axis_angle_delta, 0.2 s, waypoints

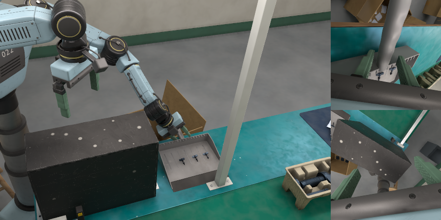R 512 -147 543, 0 0 -100, 0 -100 0, 110. L 636 324 43, 51 33 -79, 60 53 60, 46. Camera 945 -646 1060, -29 70 -65, 90 42 5

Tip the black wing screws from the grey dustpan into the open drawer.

right position: 0.3 0.1 -0.1; rotation: -0.35 0.93 0.05 0.1
left position: 0.0 0.0 -1.0; rotation: -0.63 0.77 -0.05 1.5; gripper: 3.3
